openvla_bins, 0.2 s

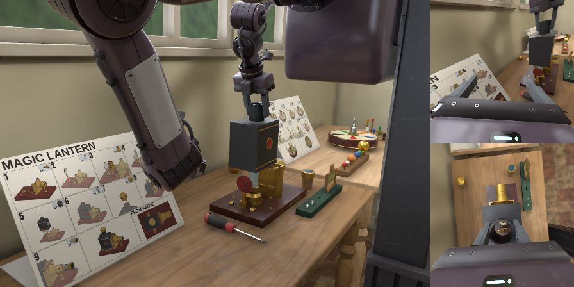R 129 -96 1091, 19 84 51, 80 16 -57, 48. L -91 28 841, -2 -6 100, 96 28 3, 110. Base. Camera 1292, 2 -97 -25

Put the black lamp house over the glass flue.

128 147 133 128 128 128 88 128 128 128 128 128 128 255 128 128 128
